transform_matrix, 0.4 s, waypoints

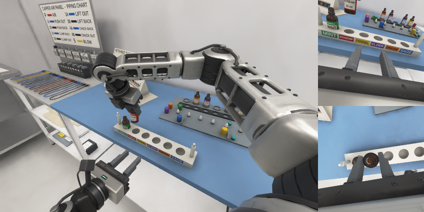R 508 -202 132, 19 -36 -91, -88 -48 0, 32. L 383 -123 44, 43 -88 -17, -90 -44 0, 41. Base. Camera 113 -50 423, 69 -47 -55, -57 -82 0
right matrix: 0.441 -0.876 0.193 0.508 -0.799 -0.482 -0.360 -0.202 0.409 0.004 -0.913 0.132; gripper: 0.032
left matrix: 0.076 -0.898 0.433 0.383 -0.155 -0.439 -0.885 -0.123 0.985 0.000 -0.173 0.044; gripper: 0.041
base: 0.000 0.000 0.000

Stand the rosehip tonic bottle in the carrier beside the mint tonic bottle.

right matrix: 0.442 -0.876 0.194 0.508 -0.800 -0.483 -0.356 -0.199 0.405 0.002 -0.914 0.086; gripper: 0.026
left matrix: 0.076 -0.899 0.432 0.384 -0.156 -0.439 -0.885 -0.123 0.985 0.000 -0.173 0.045
